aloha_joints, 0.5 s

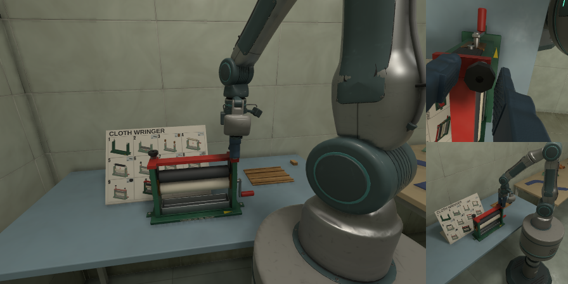R joints -37 1 135 0 44 -56, 300 204 236, -1 0 -100, -100 -4 1, 42. Torso joints 197. Base. Camera -294 220 481, 94 8 -33, 8 -100 -2
[-0.644, 0.025, 2.352, 0.007, 0.766, -0.971, 0.47, 0.197, 0.000, 0.000, 0.000]

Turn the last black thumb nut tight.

[-0.585, 0.023, 2.355, -0.004, 0.765, -2.179, 0.47, 0.197, 0.000, 0.000, 0.000]
